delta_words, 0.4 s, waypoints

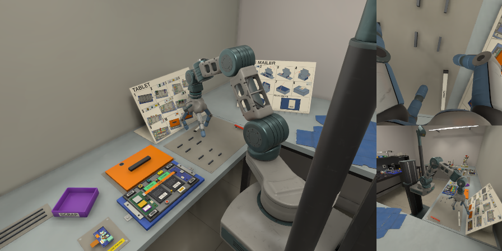R 16 599 995, 0 100 -1, -23 1 97, 160, tips 0 -127 135, 51 0 157, 0 120 141, -51 0 157. Base. Camera 1473, -2 52 86, 100 4 0

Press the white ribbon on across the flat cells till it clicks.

R right 32 down 7 away 77 tipaway 1 cw 35t500501500i501500500m500501498r500500500 B500500500
